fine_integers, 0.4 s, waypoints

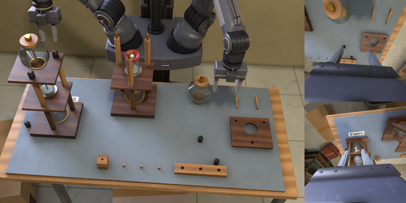R 315 -399 319, 26 0 -97, 0 100 0, 38. L 453 300 233, 9 0 -100, 0 100 0, 73. Base. Camera 1317 86 1280, -60 -5 -80, -7 100 0
31483,-39905,31911,22,28799,27,3788,45307,30026,23314,-60,30474,22,7345,0,0,0

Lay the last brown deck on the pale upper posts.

31502,-39894,31903,24,28811,30,3788,49646,37591,9565,-65,31382,-36,7423,-15,-16,2
